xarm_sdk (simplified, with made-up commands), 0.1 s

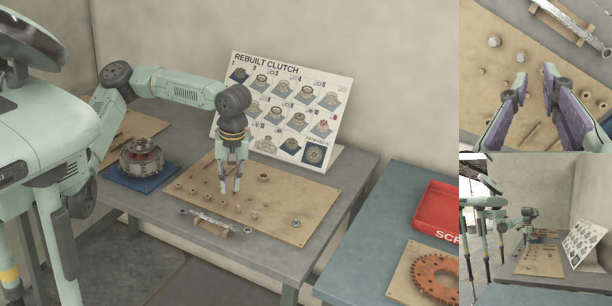R 569 -220 84, 0 0 -100, -62 79 0, 21. Base. Camera -301 -855 856, 68 50 -53, 61 -79 3
arm.set_servo_cartesian([569.0, -219.9, 83.5, 179.8, 0.1, -141.9])
arm.set_gripper_position(147)
base.move(0.0, 0.0, 0.0)

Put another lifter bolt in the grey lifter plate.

arm.set_servo_cartesian([573.2, -244.1, 65.0, 180.2, -0.2, -137.2])
